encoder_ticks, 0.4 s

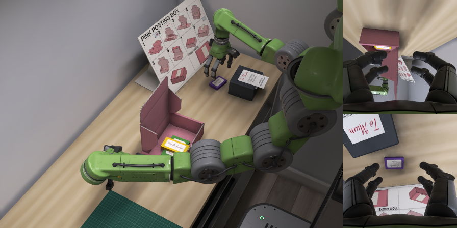R joints 14 -6 67 37 42 -122 -51, 520 -302 105, -1 1 -100, 19 98 1, 87, tips 18 -52 147, 18 51 147, -18 51 147, -18 -51 147. L joints 31 21 36 35 94 -134 -144, 567 296 151, 13 -70 -71, 98 18 1, 50, tips 18 33 132, 18 -33 132, -18 -33 132, -18 33 132. Torso joints 785. Base. Camera 13 943 1287, 34 -58 -74, -86 -51 0
2204,1978,2805,2473,2531,663,1471,87,18,-52,147,18,51,147,-18,51,147,-18,-51,147,2402,2285,2463,2448,3114,519,415,50,18,33,132,18,-33,132,-18,-33,132,-18,33,132,785,0,0,2048

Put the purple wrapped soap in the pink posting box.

2231,2002,2788,2465,2522,671,1448,90,18,-53,147,18,53,147,-18,53,147,-18,-53,147,2402,2284,2464,2448,3115,519,416,50,18,32,131,18,-33,131,-18,-34,133,-18,33,132,785,0,0,2048
